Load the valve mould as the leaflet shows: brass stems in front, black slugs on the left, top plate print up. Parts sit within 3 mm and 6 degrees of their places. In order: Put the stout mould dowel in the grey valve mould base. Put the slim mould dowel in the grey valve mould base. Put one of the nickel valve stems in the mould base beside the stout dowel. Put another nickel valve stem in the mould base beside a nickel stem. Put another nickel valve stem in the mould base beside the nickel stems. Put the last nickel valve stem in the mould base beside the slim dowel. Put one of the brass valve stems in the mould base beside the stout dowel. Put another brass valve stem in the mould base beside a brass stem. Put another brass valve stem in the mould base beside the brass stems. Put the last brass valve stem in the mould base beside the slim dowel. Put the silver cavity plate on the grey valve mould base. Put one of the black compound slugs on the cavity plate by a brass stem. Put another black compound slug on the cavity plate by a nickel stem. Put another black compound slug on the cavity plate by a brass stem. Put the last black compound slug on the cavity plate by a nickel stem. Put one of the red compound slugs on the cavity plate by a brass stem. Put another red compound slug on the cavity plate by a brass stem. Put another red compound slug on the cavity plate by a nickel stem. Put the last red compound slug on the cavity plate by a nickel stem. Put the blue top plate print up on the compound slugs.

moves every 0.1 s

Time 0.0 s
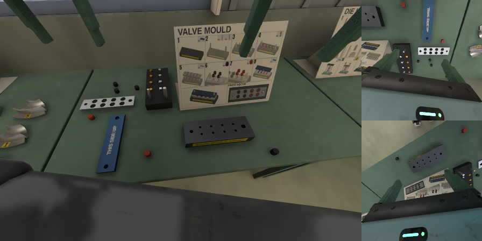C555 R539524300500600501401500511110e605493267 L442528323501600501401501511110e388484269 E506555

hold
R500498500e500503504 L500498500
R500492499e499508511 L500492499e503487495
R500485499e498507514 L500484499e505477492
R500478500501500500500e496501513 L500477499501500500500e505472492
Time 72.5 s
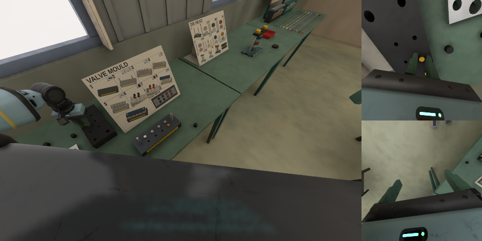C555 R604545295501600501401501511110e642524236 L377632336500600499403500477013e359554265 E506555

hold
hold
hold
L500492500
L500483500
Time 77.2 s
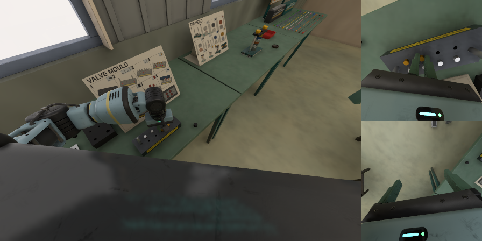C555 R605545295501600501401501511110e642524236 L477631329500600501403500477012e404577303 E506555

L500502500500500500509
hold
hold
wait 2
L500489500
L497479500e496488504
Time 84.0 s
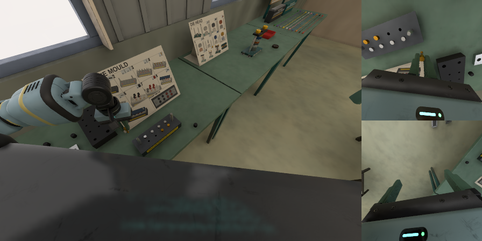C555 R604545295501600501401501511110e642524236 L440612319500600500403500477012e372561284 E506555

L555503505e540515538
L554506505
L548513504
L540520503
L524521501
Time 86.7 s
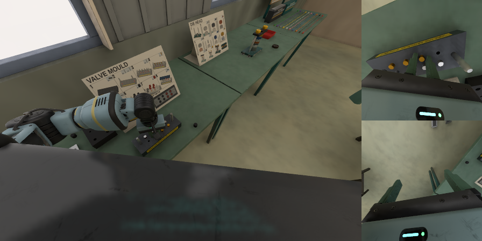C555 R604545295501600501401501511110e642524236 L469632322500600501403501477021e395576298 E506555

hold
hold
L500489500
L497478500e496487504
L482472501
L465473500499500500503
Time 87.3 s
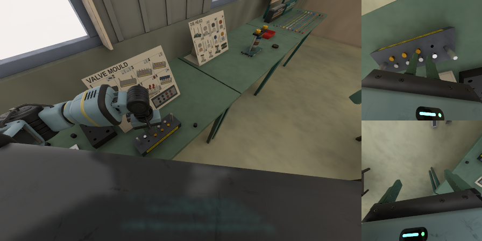C555 R604545295501600501401501511110e642524236 L466624322500600501403501477021e391572298 E506555

L453480500499499500500
L448489500500498500503
L446496500500497501500
L446498500
L446499500500498500500
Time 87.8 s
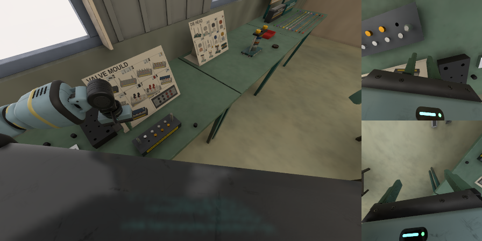C555 R604545295501600501401501511110e642524236 L436618322500600501404500474027e371562283 E506555

L445499500500497500500
L445499501
L445499501499498500503
L446499502499497500500
L446498504500497501500
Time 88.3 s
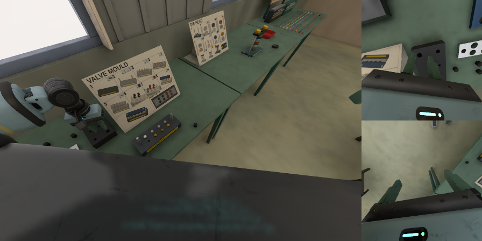C555 R604545295501600501401501511110e642524236 L406618323500600500405500469030e359552264 E506555

L446498507500498501500
L447499510500498500500
L448499515500497500500
L450499520500497501500
L455499528500498500500
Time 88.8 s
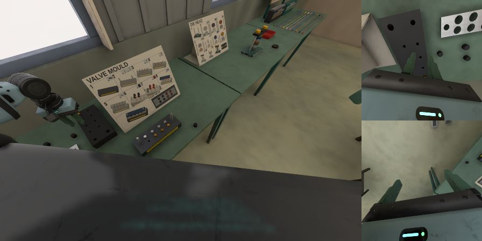C555 R605545295501600501401501511110e642524236 L380617329500600500406500465030e356547257 E506555

L459500535500498500500e507507520
L465502540500497501500e512512530
L470504544e517516537
L476514539500499501500
L482522532
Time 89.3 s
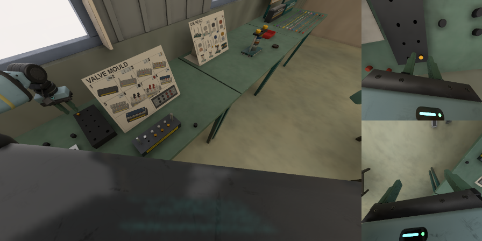C555 R604545295501600501401501511110e642524236 L361621351500600499408500461030e363554273 E506555

L490522518
L497517507
L500510501
hold
L500501501500499500500
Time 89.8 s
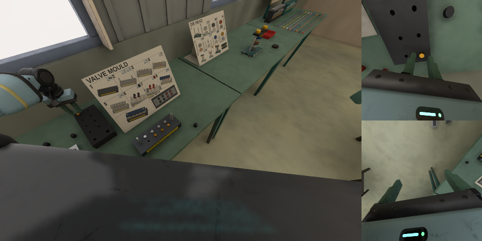C555 R604544295501600501401501511110e642524236 L359627354500600500408500461030e367558279 E506555

L500500500
L500500500
L500505500
L500511500
L500512500
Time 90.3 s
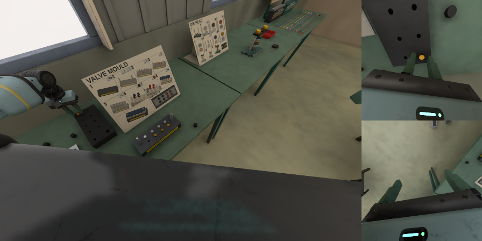C555 R604545295501600501401501511110e642524236 L359630354500600500408500461030e368559279 E506555

L500509501
hold
L500501500
L500500499500500500470
hold
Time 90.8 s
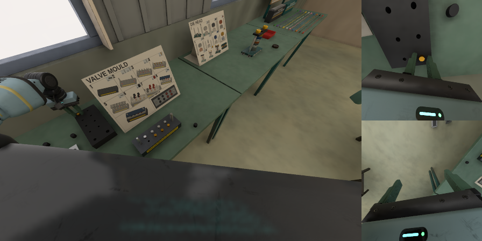C555 R604544295501600501401501511110e642524236 L359631354500600500408500461018e368560279 E506555

L500500500
hold
hold
hold
L500492500
L500483500
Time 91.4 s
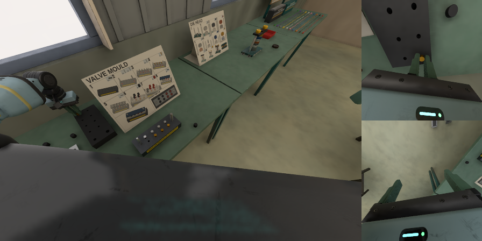C555 R604544295501600501401501511110e642524236 L359629354500600500408500461012e368559279 E506555

L500474501
L502470498
L511466489
L522466478
L530473468
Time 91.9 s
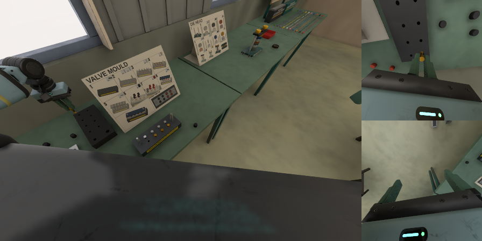C555 R604544295501600501401501511110e642524236 L365612348499600500408500461012e363553272 E506555

L536484462
L539490461
L541493461
L543494463
L545495465
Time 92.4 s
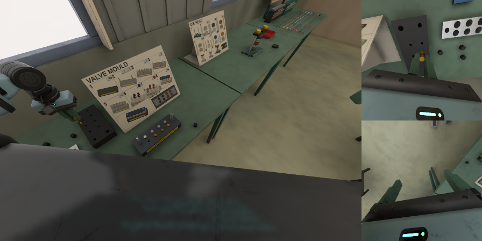C555 R604545295501600501401501511110e642524236 L384608329499600500408500461012e356546258 E506555

L546494469
L549494472
L551494476
L554495480e506506519
L555494486500500499500e510512527
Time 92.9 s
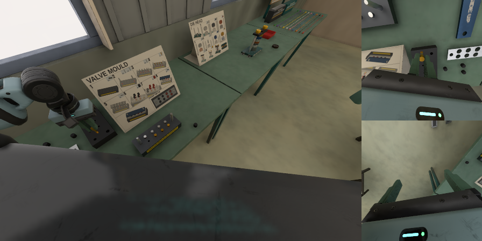C555 R604545295501600501401501511110e642524236 L414604315500600500408500461012e357546260 E506555

L556494492e515515536
L556496496e522519543
L556495500e528520547
L556498502e534520548
L555504503e538520546
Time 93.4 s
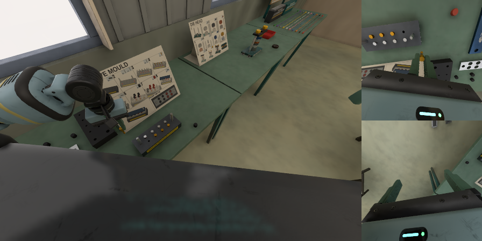C555 R604545295501600501401501511110e642524236 L441602313500600500408500461012e370556283 E506555

L553512503500500499500e540520539
L547522502
L532534502
L515541501
L504534500
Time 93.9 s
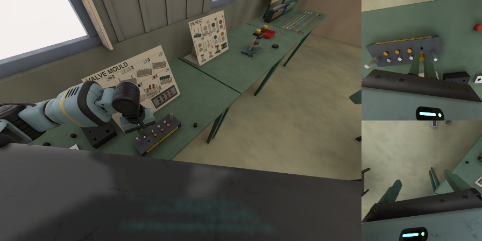C555 R604545295501600501401501511110e642524236 L461616314500600499408500461012e386568296 E506555

L500522500
L499511500
hold
hold
hold
L500502500
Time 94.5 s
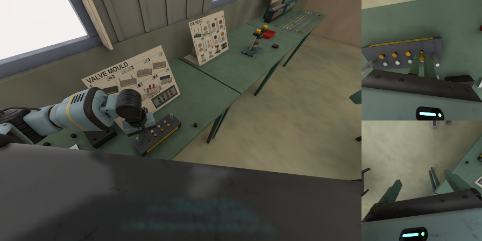C555 R604545295501600501401501511110e642524236 L461622314501600500408501461012e386571294 E506555

L500504500
L500507499
L500508499
L500506500
hold
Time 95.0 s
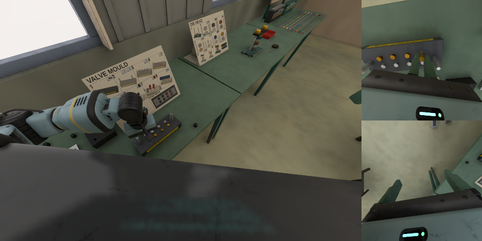C555 R604545295501600501401501511110e642524236 L461625314501600500408501461012e386572294 E506555

hold
hold
L500507500
L500513500
L500514500
L500511500
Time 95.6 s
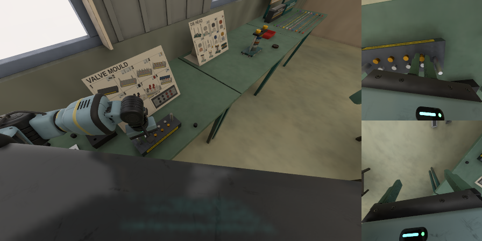C555 R604545295501600501401501511110e642524236 L461629314501600500408501461012e386574293 E506555

L500508500
L500504500500500501510
L500502500500500501509
hold
L500500500
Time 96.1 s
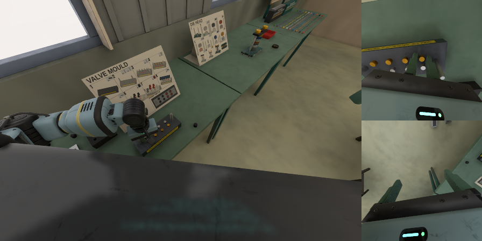C555 R604545295501600501401501511110e642524236 L462632314500600500408500461021e387575293 E506555

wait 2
E506492
E524470
E543444
E553431
E546441
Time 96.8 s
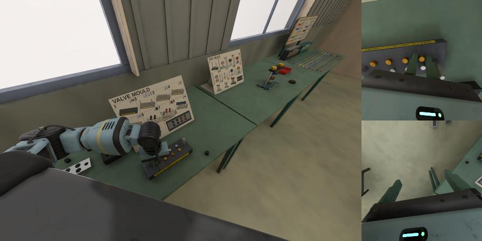C543 R613549273501600501404501528110e640528208 L476635316500600500403500477021e399579308 E516543

hold
hold
hold
hold
hold
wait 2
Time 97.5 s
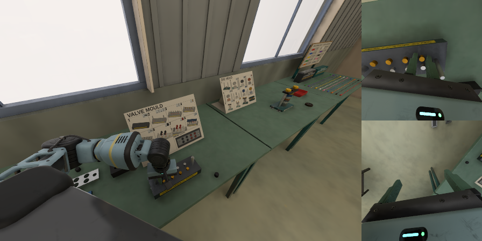C538 R616550264501600501406501534110e638530198 L482637317500600500401500484021e404580314 E520538

L500490500
L499477500e498488504
L497463500e496481506
L492455500500502500509e492478505
L476462500500506500500e477477497
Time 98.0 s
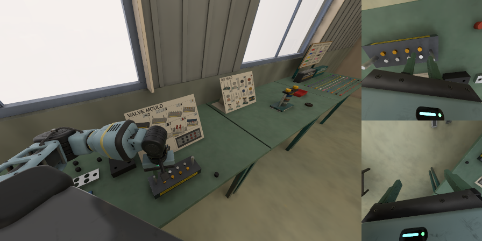C538 R616551264501600500406501534110e638530198 L479621317500600500401500486030e402574316 E520538

L460473500500510500519
L450486500499514500500
L448495500499517500522
L447502499500518500500
L447505499500518500519
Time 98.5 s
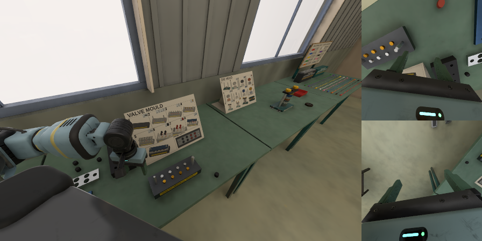C538 R616550264501600501406501534110e638530198 L452616317501600500401501515073e378561302 E520538

L447507500500518501500
L447508500500518501500
L448508500500518500500
L447508500500518500500
L448508500500518500500
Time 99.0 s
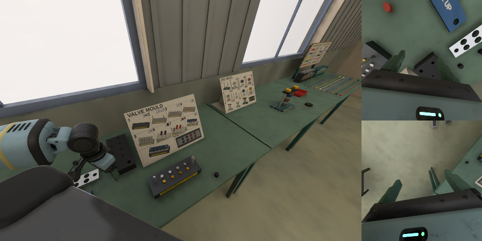C538 R616550264501600501406501534110e638530198 L423621317501600500412500547081e361547278 E520538

L448507500500519500500
L447508500500519501500e492478468
L447508500500518501500e494482470
L448508500500518500500e496484474
L448508499500518500500e498485478
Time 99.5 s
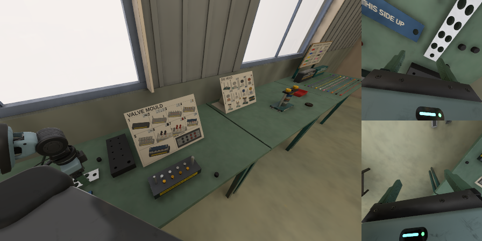C538 R616550264501600500406501534110e638530198 L397625317500600500430500571081e357535261 E520538

L448510499500517500500e499489484
L450515499500516500500
L458521501500512500500
L466526500500508501500
L481524500
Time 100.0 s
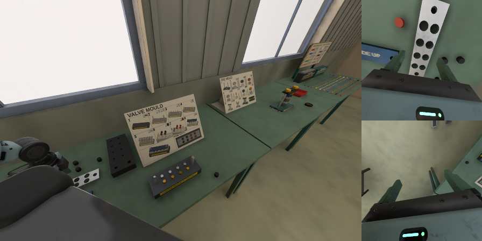C538 R616551264501600501406501534110e638530198 L372636317500600500450500587081e357532258 E520538

L494517500
L500509500
hold
hold
hold
L500504500
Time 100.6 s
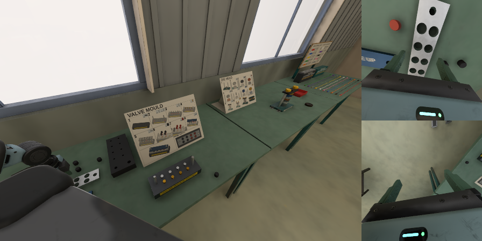C538 R616551264501600501406501534110e638530198 L372640317500600500450500587081e357534260 E520538

L501509500
L501514500
L500516500
L500514500
L500509500
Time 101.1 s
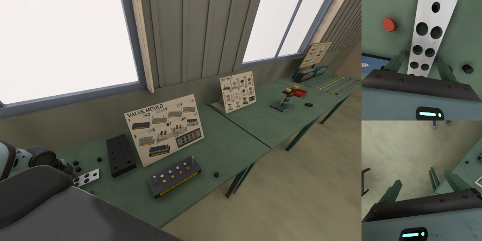C538 R616551264501600501406501534110e638530198 L372646317500600500450500587081e357537264 E520538

L500504500
hold
hold
L500500500500501500460
L500500500500501500460
L500500500500500500460
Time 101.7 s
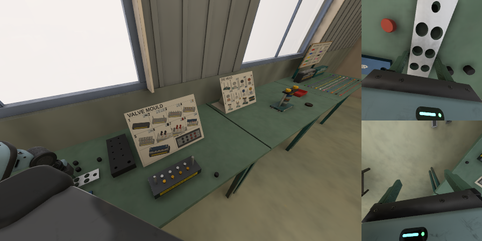C538 R616551264501600501406501534110e638530198 L372647317500600500451500587068e357537264 E520538

L500500500500500500460
L500500500500500500490
L500500500500500500490
L500500500500500500490
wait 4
L500490500
L503480500
L516469502
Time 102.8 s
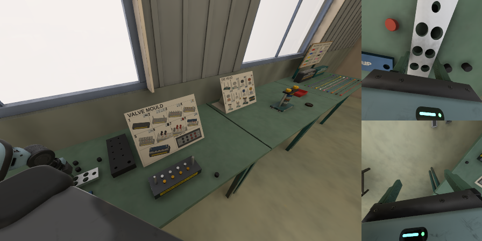C538 R616550264501600501406501534110e639530197 L373643317500600500451500587058e358536262 E520538

L531462500e499492487
L543467500
L548478500
L552486501
L552488501
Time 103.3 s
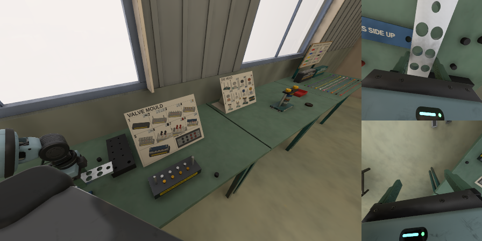C538 R616550264501600501406501534110e638530198 L397631317499600500451500587058e357535263 E520538

L552489502
L552489504
L551488506
L551489508
L551490510
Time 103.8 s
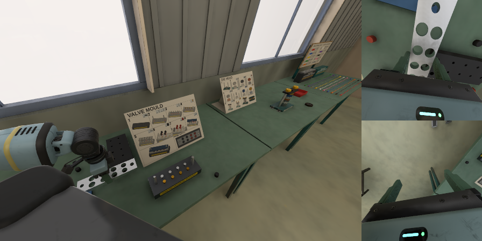C538 R616550264501600501406501534110e638530198 L425626320499600500451500587058e362547278 E520538

L551489511
L551489513e526525540
L550489514e531522541
L549489516e535520539
L549490517e538518537
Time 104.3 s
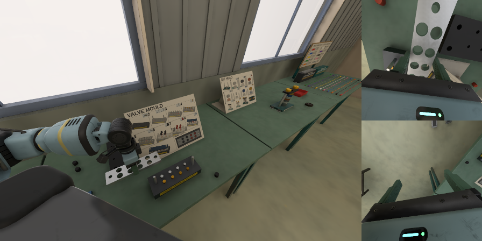C538 R616550264501600501406501534110e638530198 L452622327499600499451500587058e377561300 E520538

L549488519e540514534
L547490518e542512532
L544489518e540508527
L539490516e537505522
L529491512e527501514
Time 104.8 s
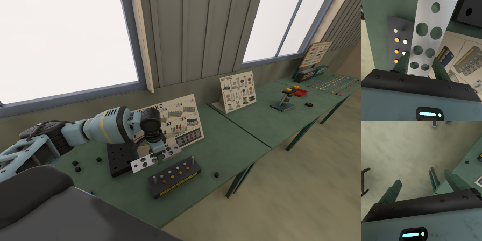C538 R616550264501600501406501534110e638530197 L475618337499600500451500587058e399567316 E520538

L517494507e516500508
L507496503e507499504
Le501499501
hold
hold
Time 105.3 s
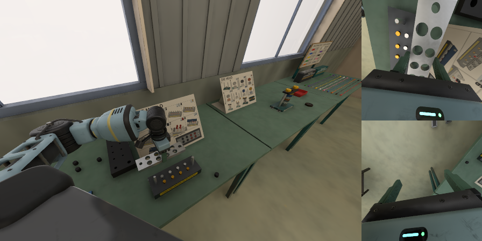C538 R616550264501600501406501534110e638530198 L478618338500600500451500587058e403568318 E520538

hold
hold
L507496495
L515496489
L525497483
L529497480500500499500
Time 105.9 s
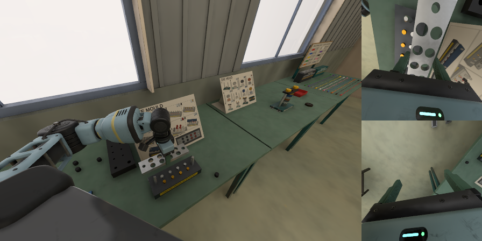C538 R616550264501600500406501534110e638530198 L484618334499600500451500587058e408569320 E520538

L527499480
L521500484
L513501490
L506502495
L502503498
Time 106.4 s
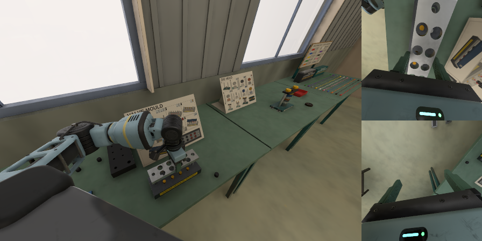C538 R616551264501600500406501534110e638530198 L493620327500600500451500587058e416573322 E520538

L500504500
L500504500
L500504500
hold
hold
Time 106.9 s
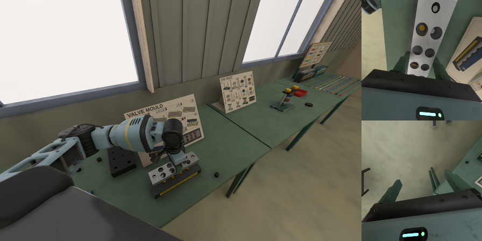C538 R616551264501600500406501534110e638530198 L493624327500600500451500587058e416574321 E520538

L500496499
hold
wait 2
L500504500e500500500
L500511500e499503499
L499515499e500505498
